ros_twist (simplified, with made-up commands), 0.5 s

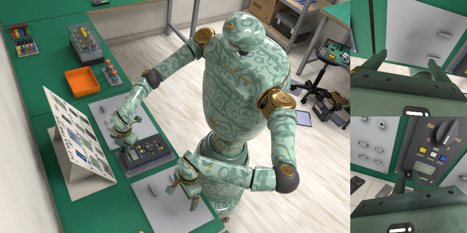R 587 -61 863, 0 0 -100, -52 86 0, 19. L 497 278 927, 0 0 -100, -4 -100 0, 110. Base. Camera 881 688 1953, -40 -55 -73, -85 52 8

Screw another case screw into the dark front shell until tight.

right_twist: {linear: {x: 0.001, y: -0.002, z: 0.000}, angular: {x: 0.01, y: 0.00, z: 1.21}}
right_gripper: {position: 0.000}
left_twist: {linear: {x: 0.000, y: 0.000, z: 0.000}, angular: {x: 0.00, y: 0.00, z: 0.00}}
left_gripper: {position: 0.110}
cmd_vel: {linear: {x: 0.000, y: 0.000}, angular: {z: 0.000}}
